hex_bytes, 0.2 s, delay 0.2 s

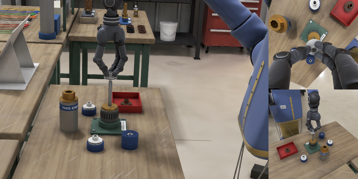R -68 510 1620, 0 100 0, 85 0 53, 7, tips 0 -16 177, 15 12 178, -15 14 178. Camera 750, 2 34 94, 100 -5 0

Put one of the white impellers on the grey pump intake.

7F4802866800800801FFF800800800800800800800800800
